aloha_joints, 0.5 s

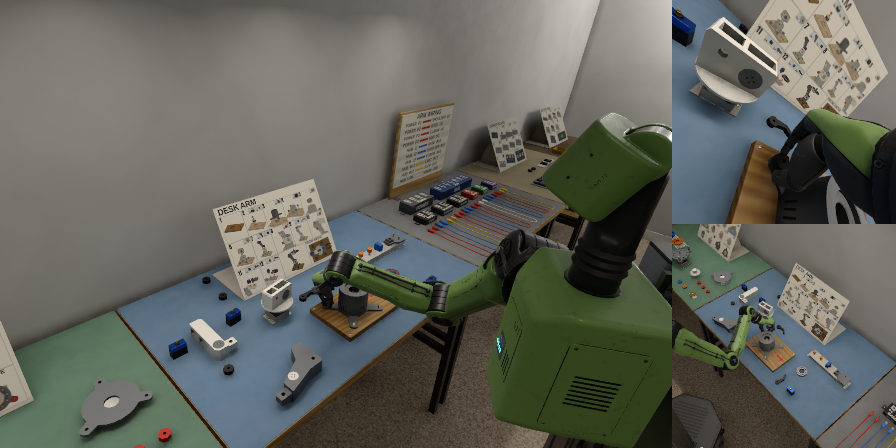R joints 14 34 94 -89 41, 497 -461 43, -15 -14 -98, 67 -74 0, 15, tips 15 26 124, 15 68 126, 7 44 72, -10 41 64. Torso joints 700. Base. Camera 322 517 826, 14 -88 -46, -98 -19 6
[0.243, 0.595, 1.636, -1.550, 0.717, 0.16, 0.015, 0.026, 0.124, 0.015, 0.068, 0.126, 0.007, 0.044, 0.072, -0.010, 0.041, 0.064, 0.700, 0.000, 0.000, 0.000]

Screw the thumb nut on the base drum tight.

[0.242, 0.596, 1.637, -1.550, 0.718, 0.09, 0.014, 0.030, 0.124, 0.015, 0.063, 0.125, 0.006, 0.043, 0.075, -0.010, 0.040, 0.066, 0.700, 0.000, 0.000, 0.000]
